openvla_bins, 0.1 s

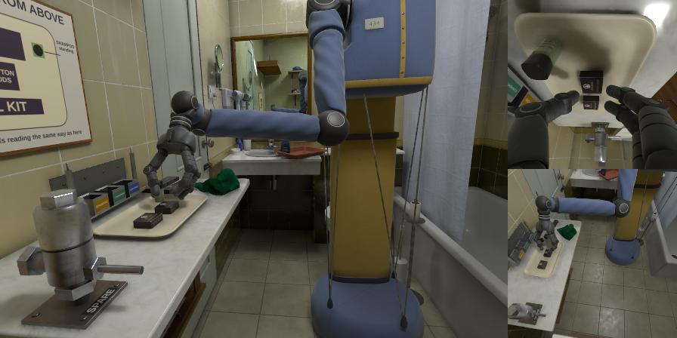R -225 54 733, -8 93 -35, 98 1 -21, 44, tips 0 -34 177, 15 33 178, -15 33 178. Base. Camera 254, -4 -98 -21

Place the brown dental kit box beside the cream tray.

131 126 134 125 130 136 67 128 126 129 128 129 129 128 129 129 128 128 128
